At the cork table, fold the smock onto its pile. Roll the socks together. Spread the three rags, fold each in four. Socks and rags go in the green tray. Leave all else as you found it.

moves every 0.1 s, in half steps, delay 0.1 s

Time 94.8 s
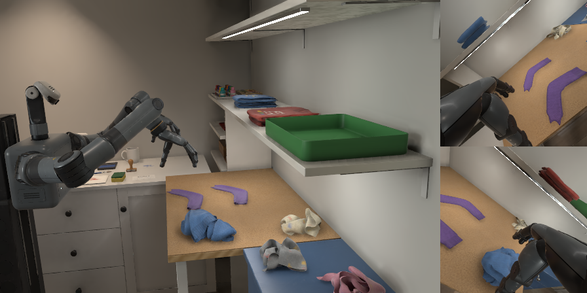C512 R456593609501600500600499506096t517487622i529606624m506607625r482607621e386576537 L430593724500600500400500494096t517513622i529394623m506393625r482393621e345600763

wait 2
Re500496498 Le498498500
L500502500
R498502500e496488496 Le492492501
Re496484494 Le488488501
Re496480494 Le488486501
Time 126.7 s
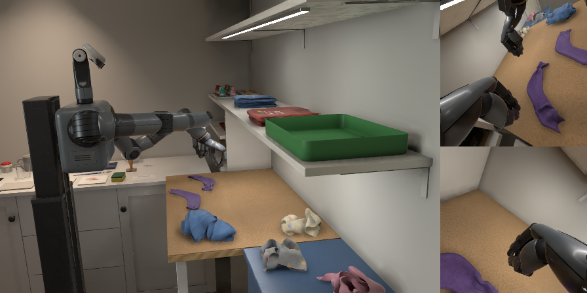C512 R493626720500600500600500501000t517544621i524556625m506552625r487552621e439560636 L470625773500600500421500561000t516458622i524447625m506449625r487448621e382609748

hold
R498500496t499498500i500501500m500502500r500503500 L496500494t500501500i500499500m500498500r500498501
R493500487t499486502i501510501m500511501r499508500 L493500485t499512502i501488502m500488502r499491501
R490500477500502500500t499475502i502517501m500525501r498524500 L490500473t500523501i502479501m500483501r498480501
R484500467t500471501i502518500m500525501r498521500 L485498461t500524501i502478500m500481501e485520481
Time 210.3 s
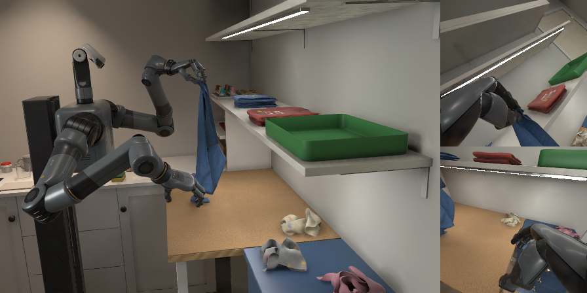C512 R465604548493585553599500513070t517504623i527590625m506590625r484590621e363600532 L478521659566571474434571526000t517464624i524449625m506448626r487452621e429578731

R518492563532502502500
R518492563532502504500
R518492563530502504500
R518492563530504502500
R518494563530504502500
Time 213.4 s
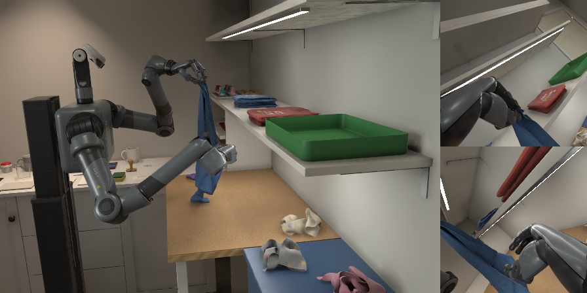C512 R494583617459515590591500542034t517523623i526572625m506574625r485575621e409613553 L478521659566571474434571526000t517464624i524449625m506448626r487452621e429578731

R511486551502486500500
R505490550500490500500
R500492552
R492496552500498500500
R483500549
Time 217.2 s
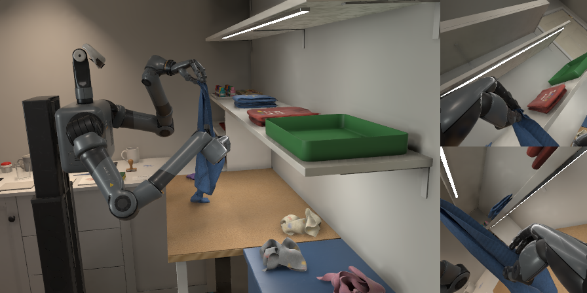C512 R487582646448514584585500553038t517520624i526574625m506574625r485575621e414615562 L478521659566571474434571526000t517464624i524449625m506448626r487452621e429578731

R504500504500494500500t500492500
R504500504500490500500
R504500506500488500500
R504502506500486500500
R501500508500484500500
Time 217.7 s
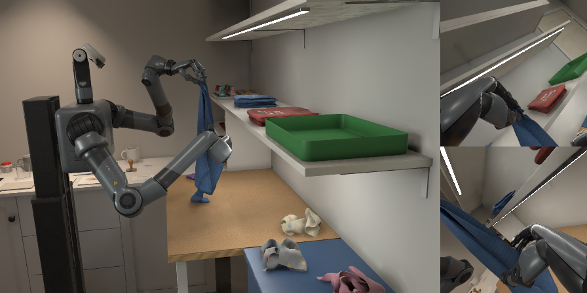C512 R487582647441514579580500560054t517512624i527581625m506582625r484582621e418613563 L478521659566571474434571526000t517464624i524449625m506448626r487452621e429578731

R501500508498484500500
R499500510498486500500
R497500510500486500500
R497500508500486500500
R497500508500488500500
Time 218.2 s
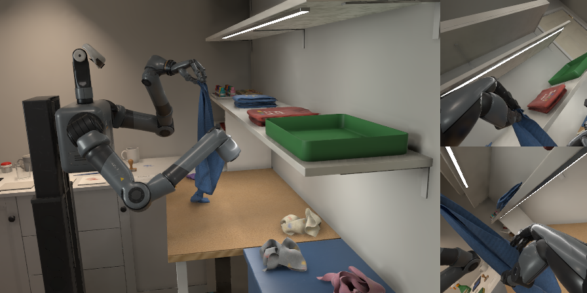C512 R487583649430514570571500571054t517511624i527581625m506582625r484582621e425610567 L478521659566571474434571526000t517464624i524449625m506448626r487452621e429578731

R498500506500492498500
R498500504500496498500
R498500502500498500500
hold
hold
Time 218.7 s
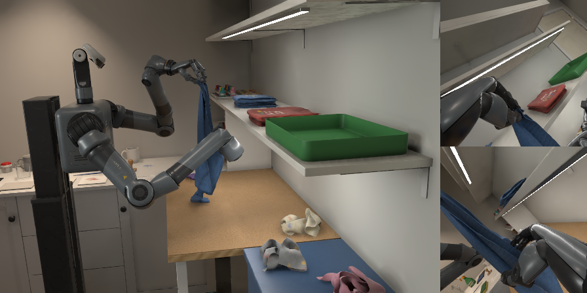C512 R487583650426514566567500575054t517511624i527581625m506582625r484582621e427609569 L478521659566571474434571526000t517464624i524449625m506448626r487452621e429578731

hold
hold
hold
hold
hold
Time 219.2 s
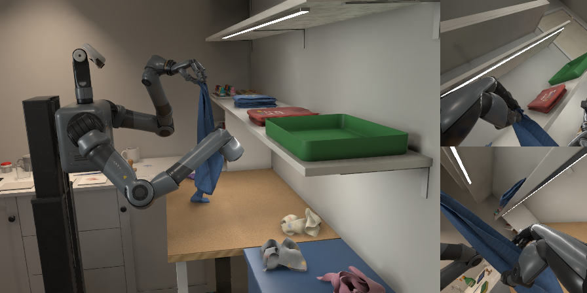C512 R487583650426514566567500574054t517511624i527581625m506582625r484582621e427608569 L478521659566571474434571526000t517464624i524449625m506448626r487452621e429578731

hold
Rt500505500i500496500m500496500r500496500
Rt500506500i500495500m500495500r500495500
Rt500506500m500495500r500495500
Rt500504500i500495500m500495500r500495500
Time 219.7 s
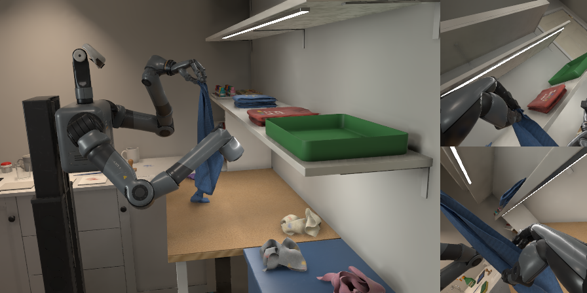C512 R487583650426514566567500574046t517516624i526578625m506578625r485579621e427609569 L478521659566571474434571526000t517464624i524449625m506448626r487452621e429578731

Rt500504500i500495500m500495500r500495500
Rt500504500i500495500m500495500r500495500
Rt500504500i500495500m500495500r500494500
Rt500504500i500495500m500495500r501494500
Rt500504500i500495500m500495500r501494500
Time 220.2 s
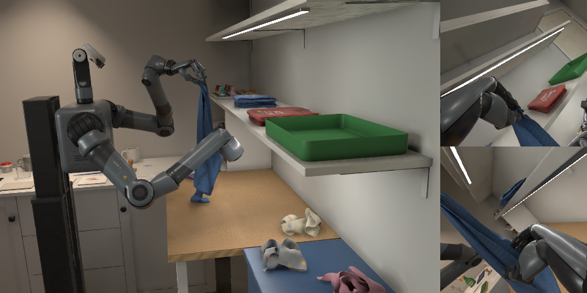C512 R487583650426514566567500574033t517521624i526570625m506571625r485571621e427608569 L478521659566571474434571526000t517464624i524449625m506448626r487452621e429578731

Rt500505500i500495500m500495500r501494500
Rt500505500i500495500m500495500r501494500
Rt500505500i500495500m500495500r501494500
Rt500505500i500495500m500494500r501494500
Rt500505500i500495500m500494500r501494500
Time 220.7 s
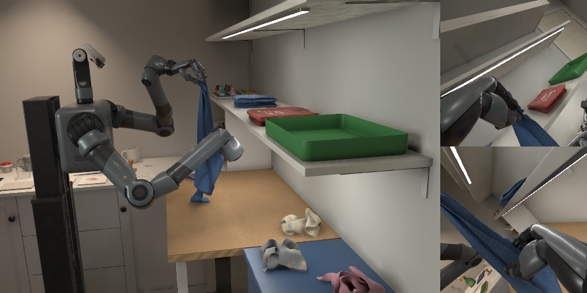C512 R487583650426514566567500574019t517528624i525563625m506563625r486561621e427608569 L478521659566571474434571526000t517464624i524449625m506448626r487452621e429578731

Rt500505500i500495500m500494500r501494500
Rt500505500i499495500m500494500r501494499
Rt500505500i499495500m500494500r501494499
Rt500506500i499494500m500494500r501494500
Rt500506500i499494500m500494500
